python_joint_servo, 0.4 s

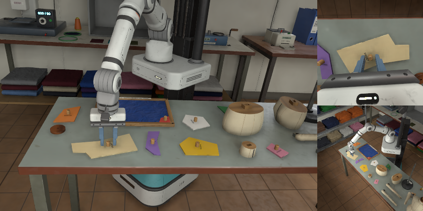R joints -30 58 77 0 46 -24, 621 325 763, 0 -1 -100, 81 -58 0, 30. Torso joints 467. Base. Camera 1059 948 1294, -66 -60 -45, -70 71 7
arm.servo_j([-0.527, 1.006, 1.344, -0.007, 0.795, -0.414])
arm.gripper.move(0.030)
torso.move(0.467)
base.move(0.000, 0.000, 0.000)

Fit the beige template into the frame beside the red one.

arm.gripper.move(0.000)
